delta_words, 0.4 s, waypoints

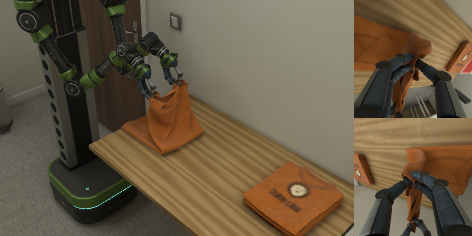R -125 1062 1686, 28 92 -27, -66 39 64, 0, tips 0 -8 146, 12 5 147, -12 4 146. L -4 1062 1800, 33 92 -21, 78 -39 -49, 0, tips 0 9 146, 12 -7 146, -12 -5 146. Base. Camera 2109, 0 58 82, 100 0 0

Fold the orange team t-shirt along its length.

R left 31 down 25 away 30 tipnear 5 tipright 5t500522488i500482491m500484492 L left 29 down 25 away 32 tipnear 4 tipright 7t500479489i500515493m500516492 B500500500
